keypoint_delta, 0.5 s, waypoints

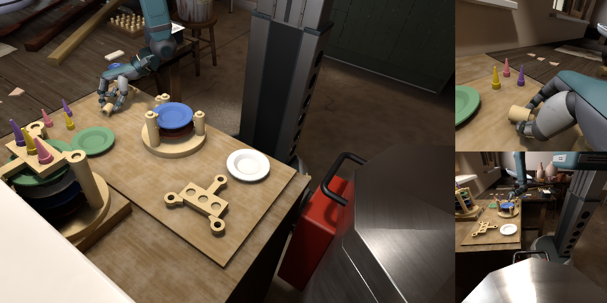R -322 541 733, -22 81 -55, -96 -10 24, 11, tips 15 28 125, 15 64 126, 7 44 68. Camera 1294, 4 70 72, 100 -5 0

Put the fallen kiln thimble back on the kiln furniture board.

R482454468524532560543534544t500509498i501492498m500501496
